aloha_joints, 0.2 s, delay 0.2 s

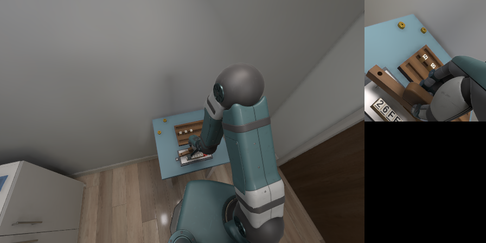R joints -33 39 142 -33 -2, 358 210 108, -7 -7 -99, 82 57 -10, 12, tips 16 34 124, 24 61 125, 7 61 125. Torso joints 760. Base. Head 14 56. Camera 9 190 900, 54 14 -83, 25 -97 0
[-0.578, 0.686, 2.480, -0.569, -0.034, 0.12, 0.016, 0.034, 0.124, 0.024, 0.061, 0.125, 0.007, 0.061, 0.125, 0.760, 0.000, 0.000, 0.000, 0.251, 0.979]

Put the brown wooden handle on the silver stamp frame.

[-0.533, 0.720, 2.509, -0.676, 0.048, 0.00, 0.016, 0.047, 0.120, 0.023, 0.053, 0.122, 0.006, 0.054, 0.122, 0.760, 0.000, 0.000, 0.000, 0.252, 0.979]
